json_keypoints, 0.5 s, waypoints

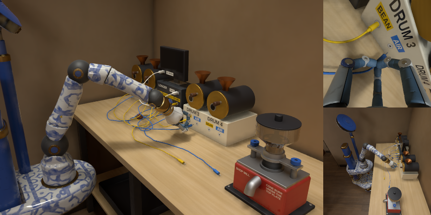R 628 -191 46, 71 0 -71, 32 -90 31, 1, tips 0 -9 134, 5 3 131, -8 6 134. Base. Camera -171 -1165 599, 52 78 -34, 83 -56 -1
{"arm": {"points": [542.7, -191.6, 130.6, 624.5, -181.7, 42.8, 631.1, -200.3, 49.2], "thumb": [0.0, -8.8, 133.6], "index": [4.7, 3.4, 130.9], "middle": [-8.4, 6.4, 133.8]}, "base": [0.0, 0.0, 0.000]}

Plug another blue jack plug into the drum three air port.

{"arm": {"points": [551.0, -193.2, 135.3, 629.8, -181.1, 45.0, 636.9, -198.8, 51.0], "thumb": [0.0, -2.0, 129.4], "index": [-0.2, 0.2, 127.6], "middle": [-0.3, 0.3, 126.7]}, "base": [0.3, 0.0, -0.001]}
